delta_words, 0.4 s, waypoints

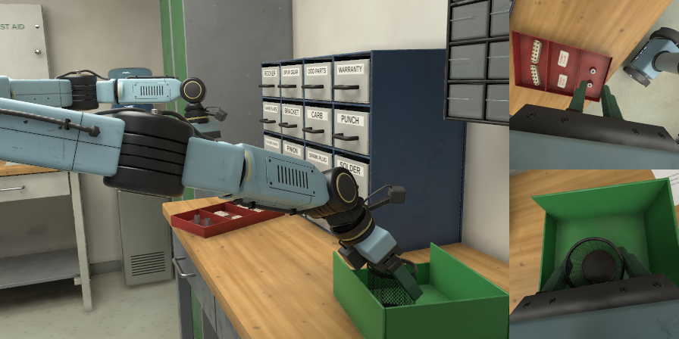R 227 346 769, 58 80 18, 31 0 -95, 84. L -149 239 1316, 8 99 -10, -74 0 -67, 27. Camera 420, -1 19 98, 100 4 0

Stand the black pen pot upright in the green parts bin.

R up 4 tipaway 0 open 14 L right 0
